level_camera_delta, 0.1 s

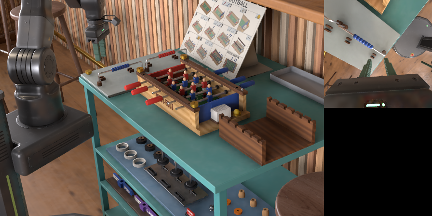R -289 768 1949, 0 100 0, -34 0 -94, 36. Base. Camera 897, -3 46 89, 100 7 0

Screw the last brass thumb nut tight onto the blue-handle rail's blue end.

R462514548500476500500 B500500500
